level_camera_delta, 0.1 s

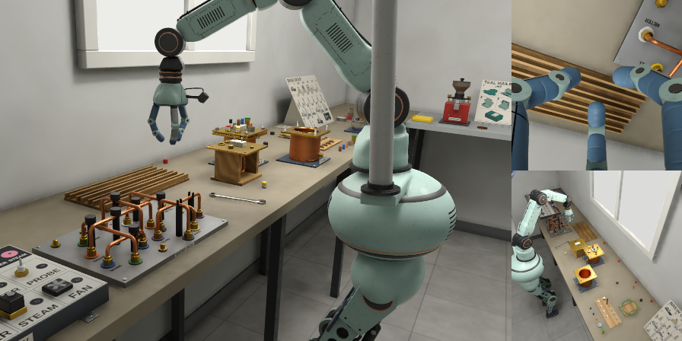R -220 271 1218, 0 100 0, -60 0 -80, 35, tips 0 -25 147, 22 13 146, -22 13 146. Base. Camera 1306, 1 28 96, 100 -5 0

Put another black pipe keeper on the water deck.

R516491548501504499501t500500500i500500500m500500500 B500500500
